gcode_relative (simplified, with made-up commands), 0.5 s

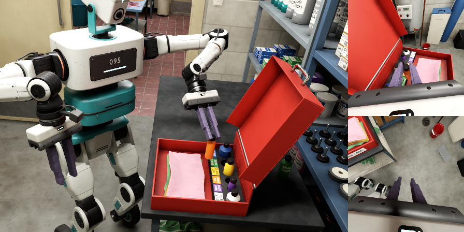R 434 -351 177, 17 3 -98, 21 -98 1, 32. L 543 141 170, 75 -26 -60, -33 -94 0, 21. Base. Camera 1078 -620 780, -60 62 -51, 68 73 9

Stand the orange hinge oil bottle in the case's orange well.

T2 G91 G1 X39.9 Y-27.4 Z-3.2 A0.2 B0.2 C14.6 S14.9
